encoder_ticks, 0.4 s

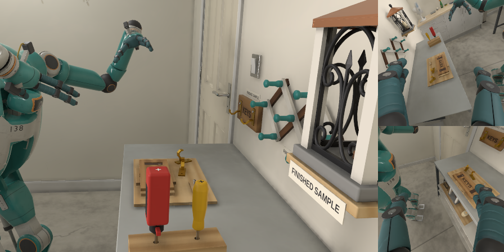R joints 50 62 10 106 -60 96 -129, 420 -220 305, 2 83 -56, 100 1 5, 126, tips 0 -75 146, 12 74 147, -12 74 147. L joints 43 66 36 106 -61 97 -137, 409 317 395, 37 -83 -42, -90 -19 -40, 126, tips 0 75 145, 12 -74 147, -12 -74 147. Torso joints 449. Base. Camera 1002 -963 471, -25 93 -25, 96 27 4
2621,2754,2158,3254,1370,3138,576,126,0,-75,146,12,74,147,-12,74,147,2534,2796,2458,3251,1349,3149,493,126,0,75,145,12,-74,147,-12,-74,147,449,0,0,2048

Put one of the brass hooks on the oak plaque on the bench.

2587,2715,2099,3202,1337,3148,541,126,0,-75,146,12,74,147,-12,74,147,2499,2769,2383,3216,1319,3143,456,126,0,75,145,12,-74,147,-12,-74,147,473,0,0,2048
